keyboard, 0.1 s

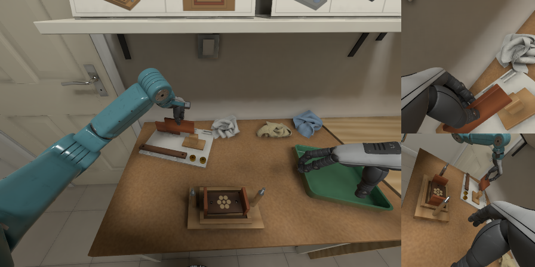R 316 307 162, 0 100 0, -81 0 58, 96, tips 15 -12 123, 21 106 124, 4 106 125. L -89 346 448, 0 100 0, -16 0 -99, 5, tips 15 -36 124, 22 -55 126, 4 -56 125. Base. Head 11 43. Camera 499, 0 68 73, 100 0 0

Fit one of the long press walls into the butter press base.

L> d13 s11 x5
